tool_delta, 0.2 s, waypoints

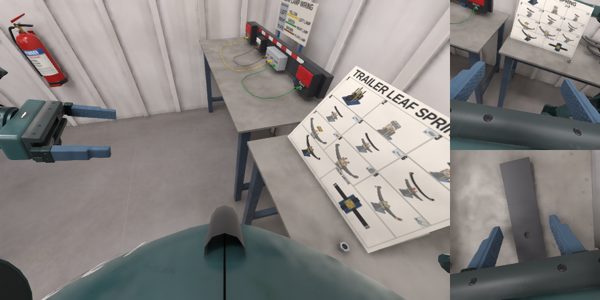R 684 456 344, -16 90 40, 93 0 36, 68. L -231 225 253, 89 34 30, 33 -4 -94, 110. Base. Head 0 48. Camera 483, 0 74 67, 100 0 0

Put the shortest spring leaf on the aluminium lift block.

R499501502500500500500 L500500500 B500500500 E500499
